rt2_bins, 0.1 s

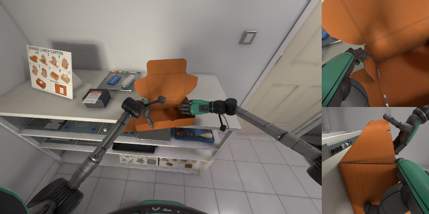R 567 -115 945, 66 42 -62, -37 90 22, 44, tips 16 20 124, 21 81 125, 4 77 125, -12 75 121, -28 78 109. L 495 86 963, 11 -23 -97, -96 -28 -4, 96, tips 16 30 113, 21 -123 113, 4 -124 114, -12 -124 110, -29 -120 90. Base. Head 3 43. Camera 92 4 1426, 71 4 -70, 6 -100 0

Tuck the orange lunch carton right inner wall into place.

0 128 128 128 128 128 128 178 128 128 128 128 128 128 128 128 128 128 128 128 128 128 128 128 128 128 128 128 128 0 128 128 128 128 128 128 128 128 128 128 128 128 128 128 128 128 128 128 128 128
